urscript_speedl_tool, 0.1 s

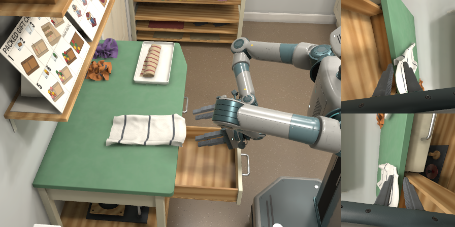R 104 1368 1433, -93 35 8, 35 94 -4, 28. L 107 1354 1246, -93 35 8, -34 -94 4, 28. Base. Camera 2195, -1 69 73, 100 2 0

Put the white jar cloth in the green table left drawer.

speedl(in_tool([-0.011, -0.002, 0.009, 0.00, 0.00, 0.00]), a=5) # right
rq_move(188) # right
speedl(in_tool([-0.015, -0.016, 0.026, 0.00, 0.00, 0.00]), a=5) # left
rq_move(212) # left
set_base([0.000, 0.000, 0.00])
